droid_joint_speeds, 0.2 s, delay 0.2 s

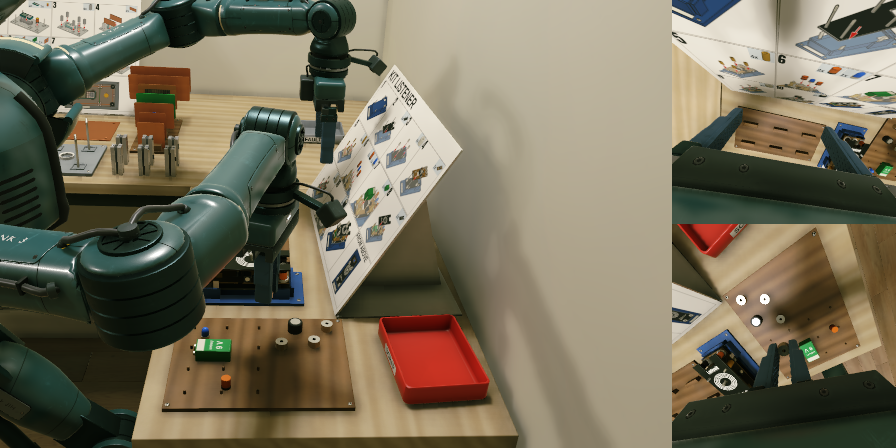R joints 99 31 -89 104 -80 93 -88, 426 -87 92, 0 1 -100, -32 -95 -1, 15. L joints 112 44 -101 80 105 -98 35, 524 273 155, 0 0 -100, 0 -100 0, 110. Torso joints 283. Base. Camera 409 -849 584, 12 88 -46, 99 -9 7

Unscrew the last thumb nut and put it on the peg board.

[-0.24, 0.13, -0.19, 0.00, -0.26, -0.28, 1.50, 0.91, 0.00, 0.00, 0.00, 0.01, 0.00, 0.00, 0.00, 0.00, 0.000, 0.000, 0.000, 0.00]
